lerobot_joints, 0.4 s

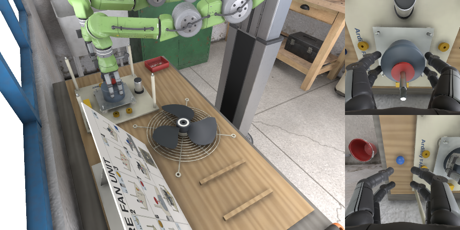R joints 0 37 43 20 136 124 47, 663 -198 132, 0 0 -100, 1 100 0, 35, tips 18 -26 147, 18 26 147, -18 25 147, -18 -25 147. L joints -20 51 12 32 141 117 69, 653 -5 86, 0 0 -100, 2 100 0, 93, tips 19 55 147, 18 -54 147, -18 -54 147, -18 56 147. Torso joints 731. Base. Camera 782 766 630, -34 -63 -69, -88 47 1
{"right_j1.pos": -0.2, "right_j2.pos": 37.0, "right_j3.pos": 42.7, "right_j4.pos": 20.4, "right_j5.pos": 136.2, "right_j6.pos": 124.3, "right_j7.pos": 47.2, "right_grip.pos": 28, "right_thumb_x.pos": 18.4, "right_thumb_y.pos": -25.5, "right_thumb_z.pos": 146.9, "right_index_x.pos": 18.4, "right_index_y.pos": 25.7, "right_index_z.pos": 146.7, "right_middle_x.pos": -18.4, "right_middle_y.pos": 25.3, "right_middle_z.pos": 146.8, "right_ring_x.pos": -18.4, "right_ring_y.pos": -25.1, "right_ring_z.pos": 146.6, "left_j1.pos": -19.5, "left_j2.pos": 51.1, "left_j3.pos": 12.0, "left_j4.pos": 32.0, "left_j5.pos": 140.9, "left_j6.pos": 116.8, "left_j7.pos": 69.2, "left_grip.pos": 74, "left_thumb_x.pos": 19.3, "left_thumb_y.pos": 55.3, "left_thumb_z.pos": 147.3, "left_index_x.pos": 18.4, "left_index_y.pos": -53.7, "left_index_z.pos": 147.3, "left_middle_x.pos": -18.4, "left_middle_y.pos": -54.1, "left_middle_z.pos": 147.2, "left_ring_x.pos": -18.4, "left_ring_y.pos": 56.2, "left_ring_z.pos": 147.0, "t1.pos": 731.0, "forward.pos": 0.0, "left.pos": 0.0, "turn_left.pos": 0.0}

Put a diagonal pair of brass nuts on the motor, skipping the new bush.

{"right_j1.pos": -0.2, "right_j2.pos": 36.9, "right_j3.pos": 42.8, "right_j4.pos": 20.4, "right_j5.pos": 136.2, "right_j6.pos": 124.4, "right_j7.pos": 47.1, "right_grip.pos": 28, "right_thumb_x.pos": 18.4, "right_thumb_y.pos": -26.2, "right_thumb_z.pos": 147.0, "right_index_x.pos": 18.4, "right_index_y.pos": 25.8, "right_index_z.pos": 146.8, "right_middle_x.pos": -18.4, "right_middle_y.pos": 24.9, "right_middle_z.pos": 146.9, "right_ring_x.pos": -18.4, "right_ring_y.pos": -24.7, "right_ring_z.pos": 146.9, "left_j1.pos": -19.6, "left_j2.pos": 50.5, "left_j3.pos": 14.4, "left_j4.pos": 32.4, "left_j5.pos": 139.1, "left_j6.pos": 120.0, "left_j7.pos": 67.4, "left_grip.pos": 82, "left_thumb_x.pos": 18.4, "left_thumb_y.pos": 59.9, "left_thumb_z.pos": 147.2, "left_index_x.pos": 18.4, "left_index_y.pos": -59.7, "left_index_z.pos": 146.3, "left_middle_x.pos": -18.4, "left_middle_y.pos": -60.1, "left_middle_z.pos": 146.2, "left_ring_x.pos": -18.4, "left_ring_y.pos": 60.2, "left_ring_z.pos": 146.0, "t1.pos": 730.9, "forward.pos": 0.1, "left.pos": 0.0, "turn_left.pos": 0.0}
